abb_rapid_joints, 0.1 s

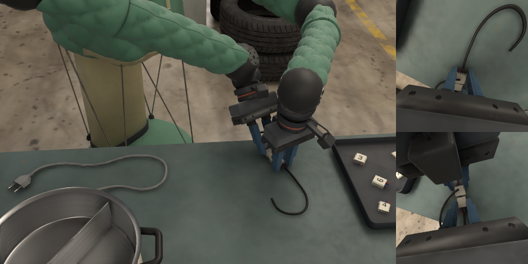R joints -55 140 42 124 -124 64 112, 755 -233 18, 60 -21 -78, -32 -95 0, 22. L joints 82 -1 -78 71 -99 101 51, 808 -251 14, -7 2 -100, -33 -94 0, 24. Torso joints 501. Camera 1125 -910 700, -50 58 -64, 76 65 0
T_ROB_R: MoveAbsJ [-55.1,140.3,41.8,124.0,-124.2,64.1,111.8], vmax, fine, tool0;
T_ROB_R: g_MoveTo 21.7;
T_ROB_L: MoveAbsJ [81.8,-0.8,-77.7,70.8,-99.3,101.0,51.0], vmax, fine, tool0;
T_ROB_L: g_MoveTo 23.9;
Set_torso [501.4];

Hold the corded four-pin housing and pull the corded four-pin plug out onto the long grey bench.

T_ROB_R: MoveAbsJ [-54.6,139.4,41.4,125.0,-124.7,64.3,111.8], vmax, fine, tool0;
T_ROB_R: g_MoveTo 0.0;
T_ROB_L: g_MoveTo 0.0;
